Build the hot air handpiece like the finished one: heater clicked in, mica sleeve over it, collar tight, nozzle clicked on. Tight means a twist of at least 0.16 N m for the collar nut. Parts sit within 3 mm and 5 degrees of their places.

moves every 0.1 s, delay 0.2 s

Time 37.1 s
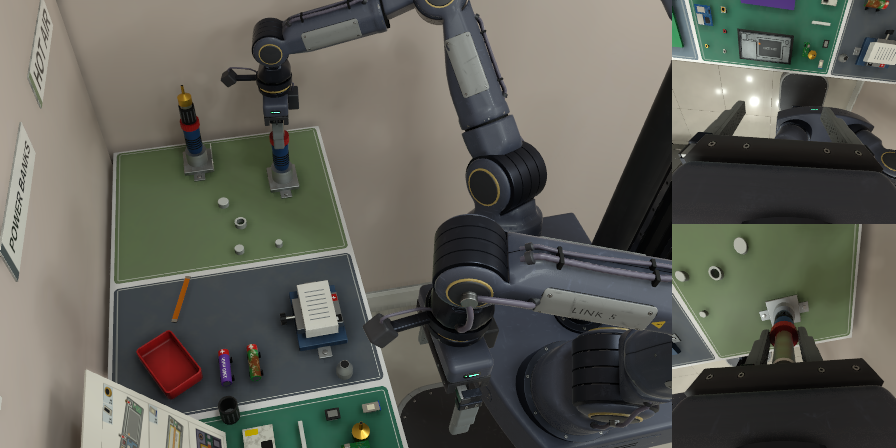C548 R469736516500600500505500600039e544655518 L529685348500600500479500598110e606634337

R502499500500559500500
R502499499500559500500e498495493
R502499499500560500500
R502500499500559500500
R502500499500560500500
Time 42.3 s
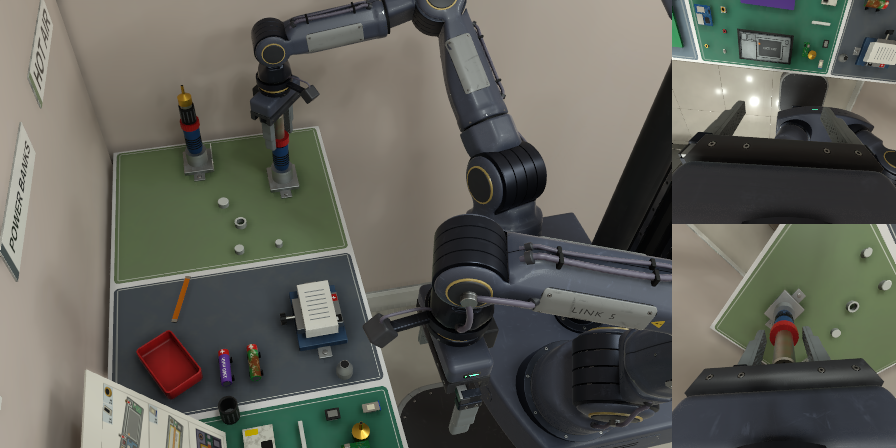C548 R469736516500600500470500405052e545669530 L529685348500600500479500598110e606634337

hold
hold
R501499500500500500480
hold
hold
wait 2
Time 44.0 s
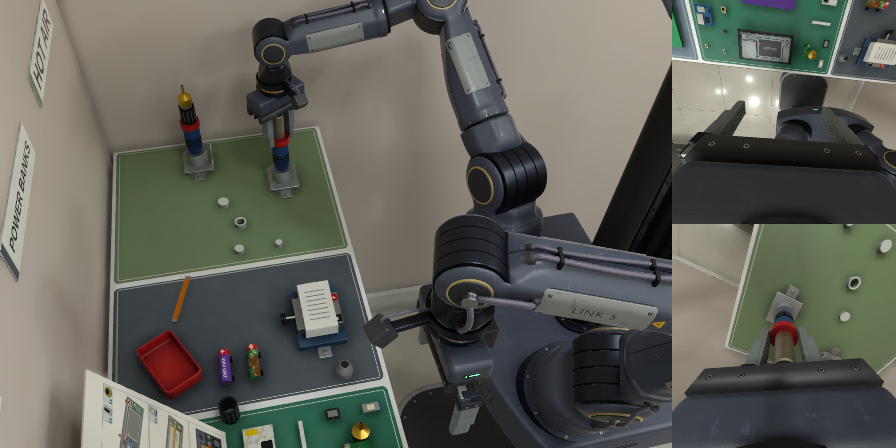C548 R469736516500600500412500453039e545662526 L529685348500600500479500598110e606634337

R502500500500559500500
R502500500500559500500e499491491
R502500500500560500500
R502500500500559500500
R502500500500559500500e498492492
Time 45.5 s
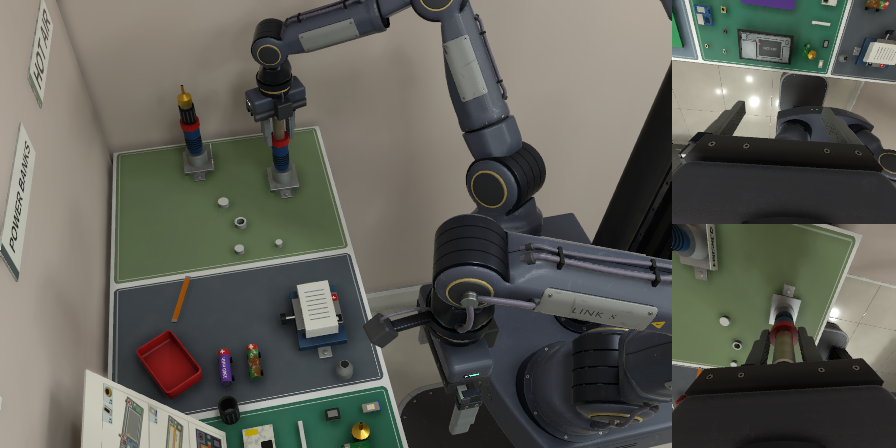C548 R469736516500600501593500536039e542650511 L529685348500600500479500598110e606635337

R502500499500559500500
R502500499500558500500e498497494
R502500499500560500500
R501500499500560500500
R501500499500559500500
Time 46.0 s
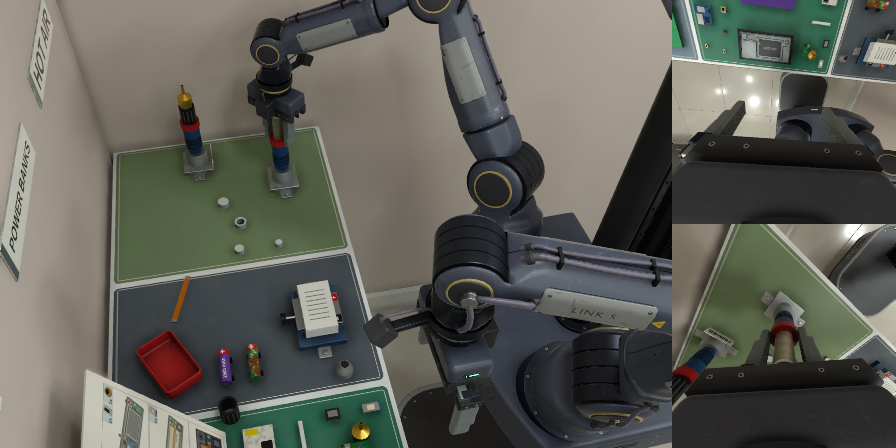C548 R469737516500600500566500425039e541648506 L529685348500600500479500598110e606634337

R501500499500543500500
R501500500500521500500
hold
hold
R501500500500500500513
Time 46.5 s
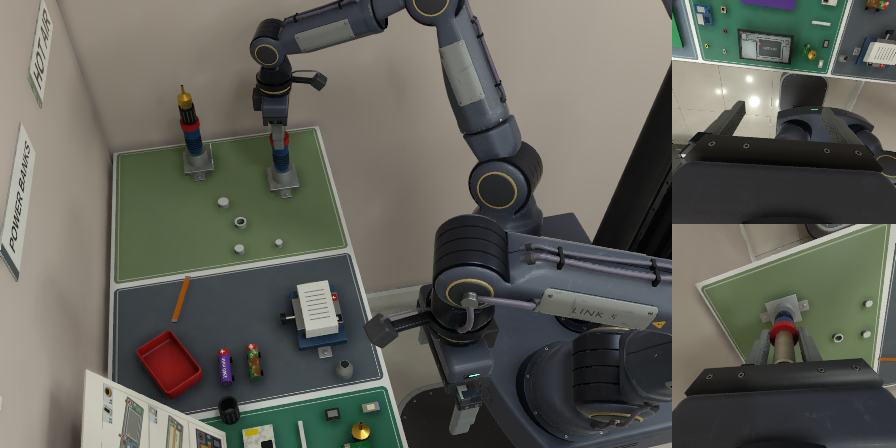C548 R469737516500600500498500400039e540646504 L529685348500600500479500598110e606634337

hold
hold
hold
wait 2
R501498499500494500500e502502504
R501498499500472500500
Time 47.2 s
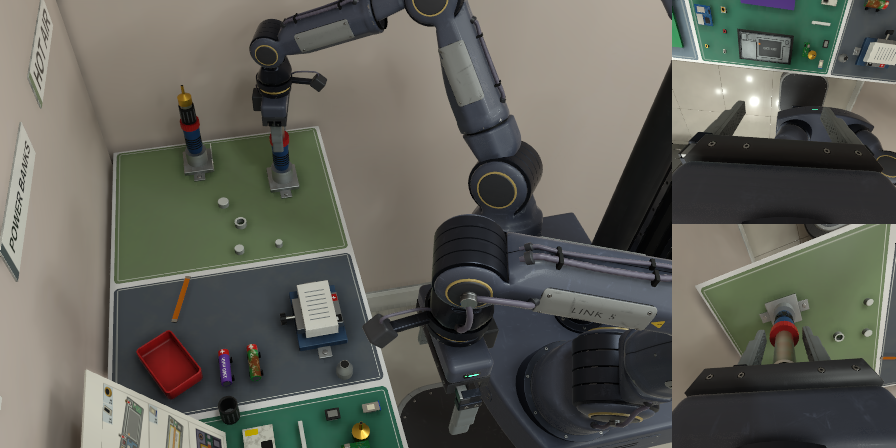C548 R469737516500600500497500400052e540646504 L529685348500600500479500598110e606634337

R501498500500451500500
R501499500500442501500
R501499500500442501500
R501499499500440500500e503505509
R501499499500440500500
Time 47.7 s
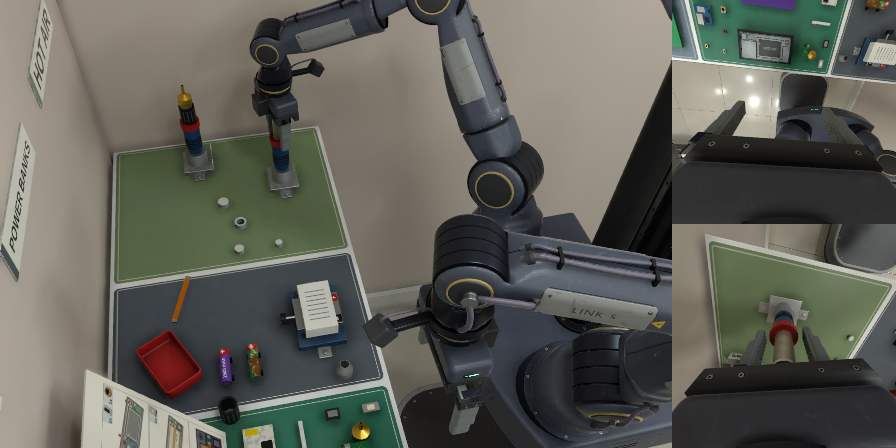C548 R469737516500600500555500417052e541648506 L529685348500600500479500598110e606634337

R501499500500440500500
R501499500500440500500
R501499500500441500500e502505510
R501499499500441500500
R502500500500441500500
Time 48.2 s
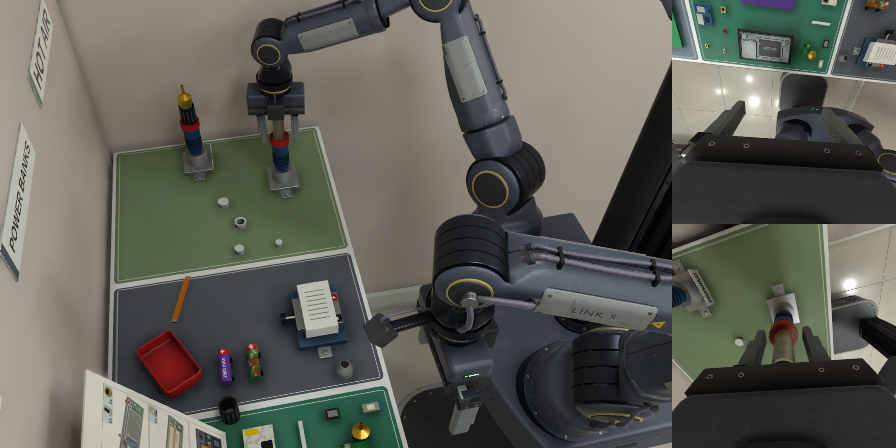C548 R469736516500600500599500514052e542650510 L529685348500600500479500598110e606635337

R501500499500441500500
R501499499500440500500e502508510
R501499500500442500500
R501499500500441500500
R501499500500440500500e502508510
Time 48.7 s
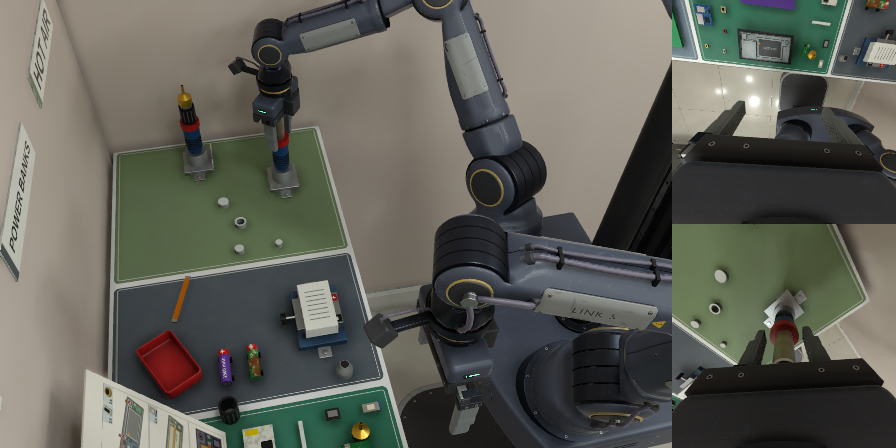C548 R469737515500600500520500598052e543654516 L529685348500600500479500598110e606634337

R501499500500440501500
R501499500500442500500
R501499499500441500500e501509510
R501499499500440500500
R502500500500440500500
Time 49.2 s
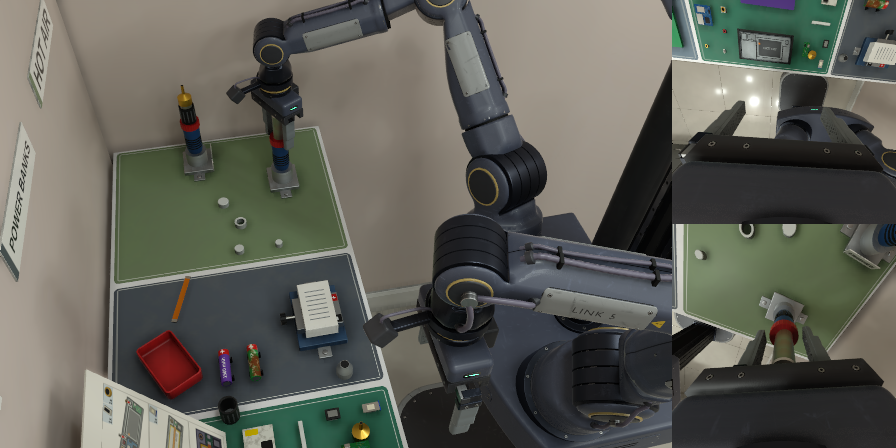C548 R469736516500600500428500569052e544657520 L529685348500600500479500598110e606634337

R501499500500440501500e502512511
R501499499500440501500
R501499500500440500500
R501499499501442500500e500513510
R501499499500441500500
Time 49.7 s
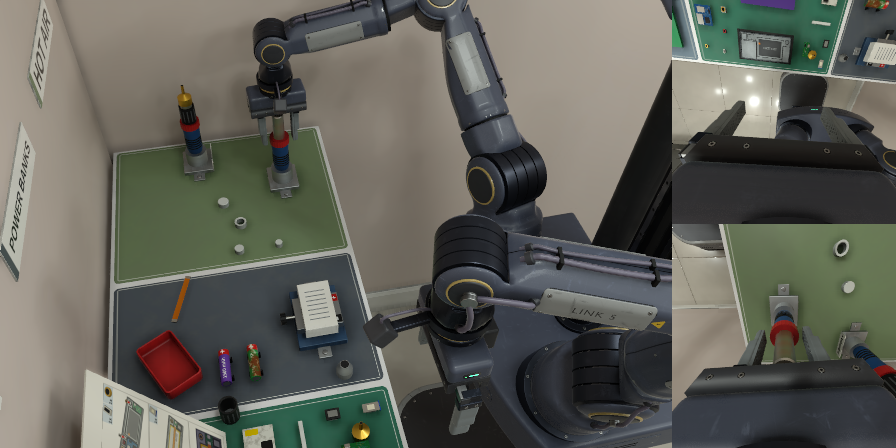C548 R469736516500600500411500454052e545664526 L529685348500600500479500598110e606634337

R502499500500441500500
R501499500500447500500
R501499499500467500500e500509506
hold
R501499500500499500500
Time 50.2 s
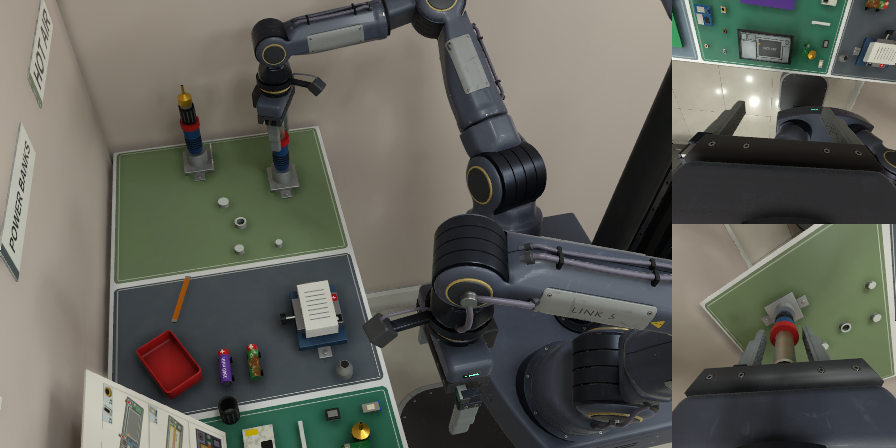C548 R469736516500600500488500401052e545669530 L529685348500600500479500598110e606634337

hold
hold
R502499499500500501480
hold
hold
R501499500
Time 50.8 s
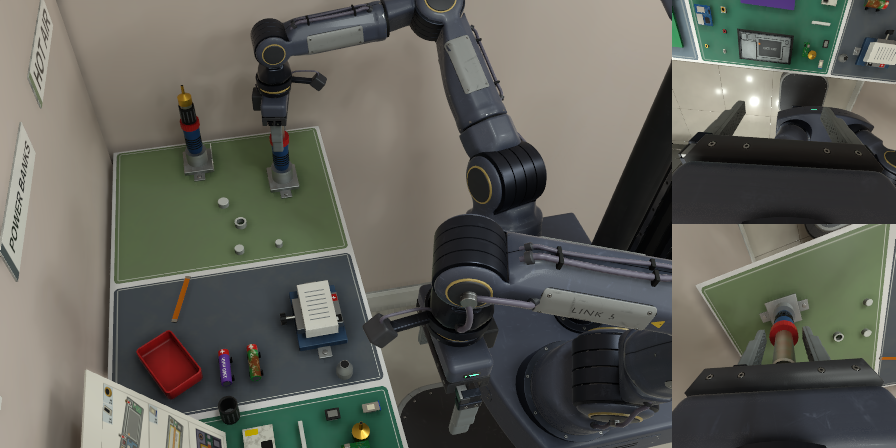C548 R469736516500600500498500400052e545670531 L529685348500600500479500598110e606634337

hold
hold
hold
hold
R501499500500505500500
R501500499500526500504
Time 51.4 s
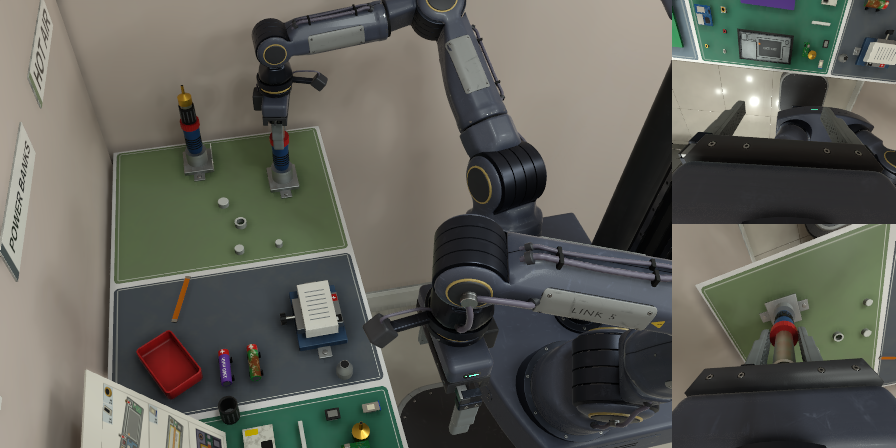C548 R469736516500600500498500400039e546670531 L529685348500600500479500598110e606634337

R501500500500546500500
R501500500500555500500e499489492
R501500500500557500500
R501500500500555500500
R501500500500557500500e499490491
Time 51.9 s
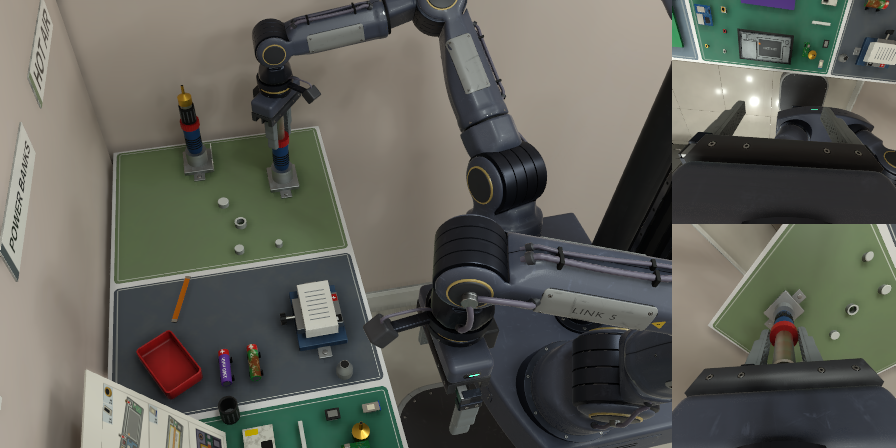C548 R469736516500600500443500418039e545666528 L529685348500600500479500598110e606634337

R501500500500556500500
R502500500500557500500
R502500500500556500500e499491492
R502500500500555500500
R502500500500555500500
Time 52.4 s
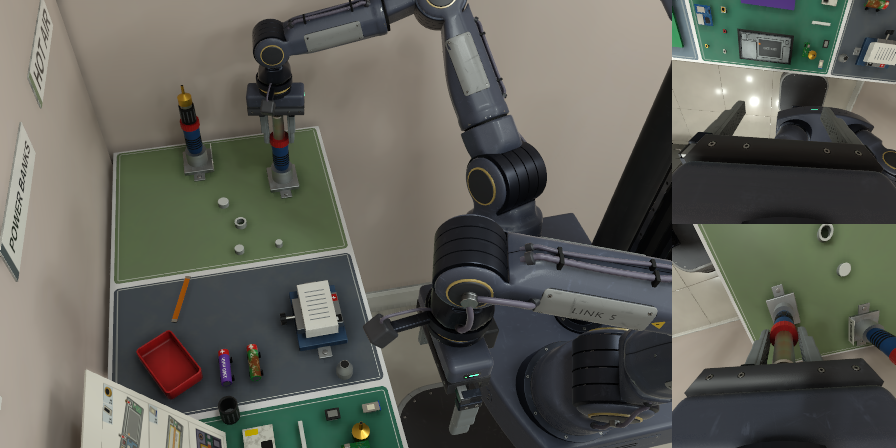C548 R469737515500600500402500521039e545659522 L529685348500600500479500598110e606634337

R502500500500556500500
R502500500500557500500e499493492
R502500500500556500500
R502500500500556500500
R503500500500557500500
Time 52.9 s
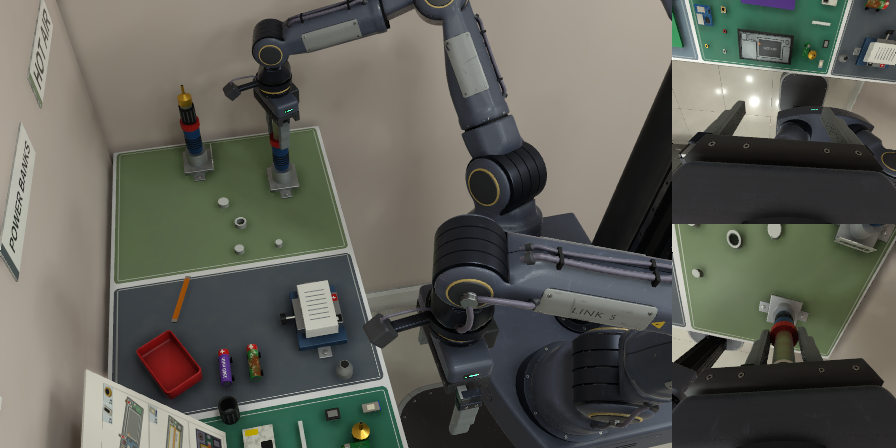C548 R469737516500600500469500595039e544655517 L529685348500600500479500598110e606634337

R503500500500555500500e498495494
R503500499500557499500
R502500499500555499500
R502500499500556500500
R502500499500556500500e499497494
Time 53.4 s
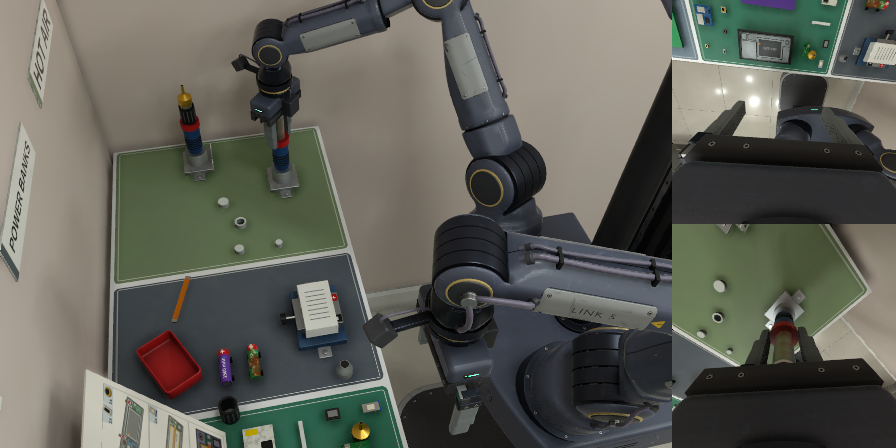C548 R469737516500600500569500573039e542651513 L529685348500600500479500598110e606634337

R502500499499557500500
R502500499499557500500
R502500499500556500500
R502500499500556500500
R502500499500556500500e498497495
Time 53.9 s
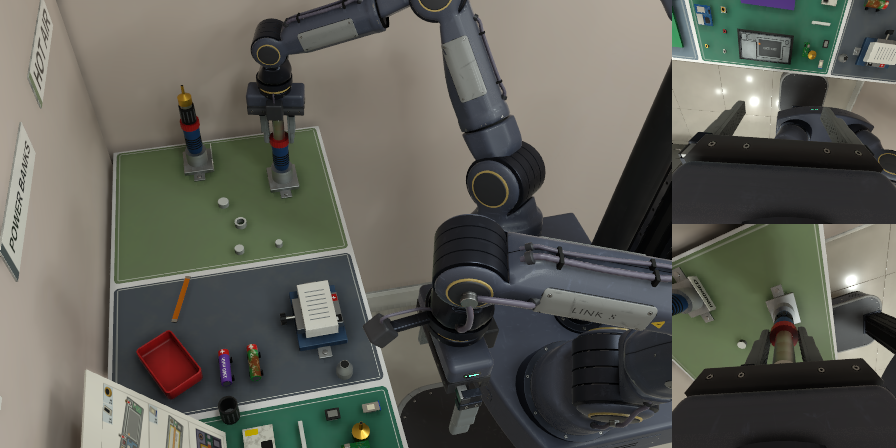C548 R469737516500600500597500476039e541649508 L529685348500600500479500598110e606634337

R501500499500555500500
R501500499500552500500
R501500499500537500500
R501500499500522500500
R501500499500516500500
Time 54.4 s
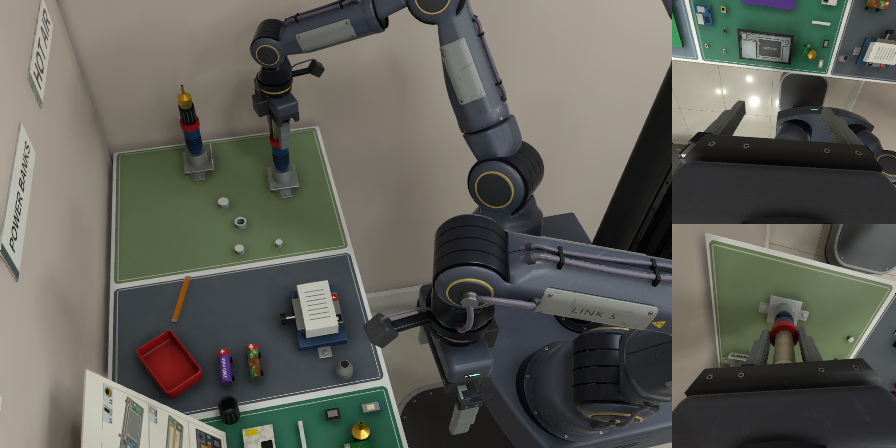C548 R469737516500600500538500408039e540647506 L529685348500600500479500598110e606634337

R501500499500514500500
R501500500500514500500
R501500499500515500500
R501501499500515500500e496496489
R501500499500513500500e493493481
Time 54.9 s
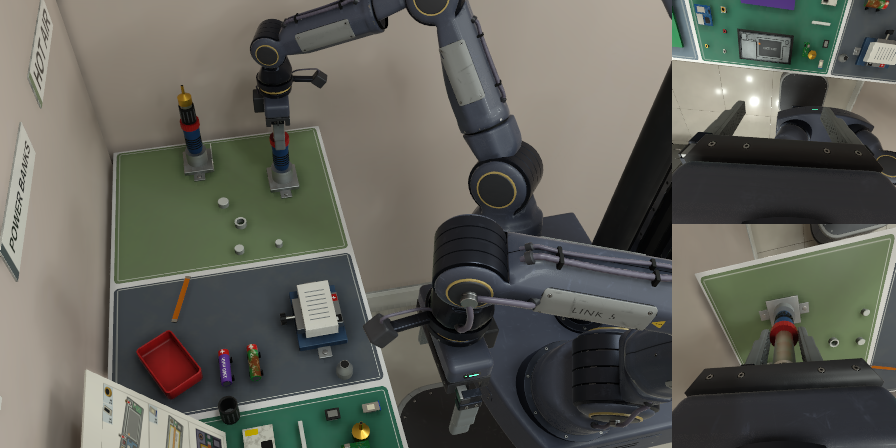C548 R469737516500600500507500400039e540647504 L529685348500600500479500598110e606634337

R501500500500507500500
R501500500500503500500
hold
hold
R502500499500506500500e494496484
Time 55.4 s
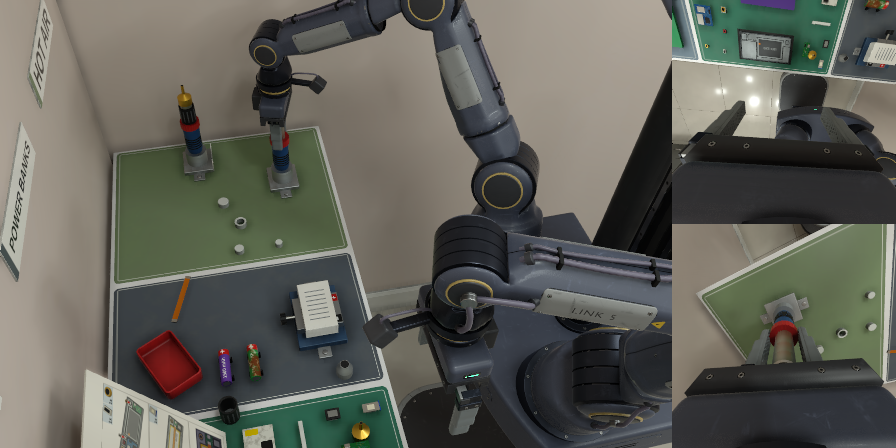C548 R469737516500600500489500401039e538645499 L529685348500600500479500598110e606634337

R502500499500513500500e488494470
R501500499500513500500e487495469
R500500500500508500500
hold
R501499500
